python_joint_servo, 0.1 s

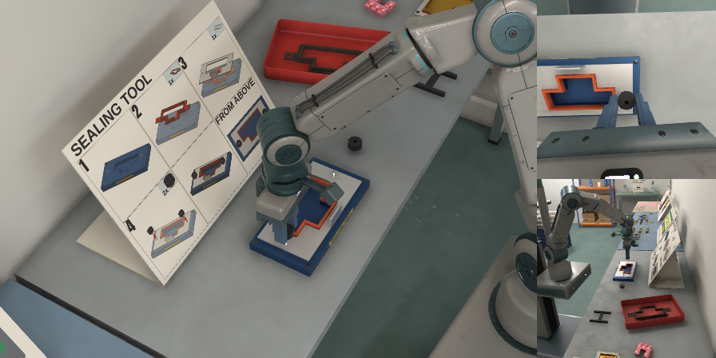R joints 28 28 62 113 -29 56 -142, 465 161 68, -1 1 -100, -17 99 1, 27. Torso joints 380. Base. Camera -48 834 1194, 41 -50 -76, -80 -60 -3
arm.servo_j([0.481, 0.487, 1.074, 1.978, -0.503, 0.980, -2.474])
arm.gripper.move(0.027)
torso.move(0.380)
base.move(0.000, 0.000, 0.000)

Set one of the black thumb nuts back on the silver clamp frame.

arm.servo_j([0.483, 0.496, 1.075, 1.986, -0.515, 0.970, -2.495])
arm.gripper.move(0.021)
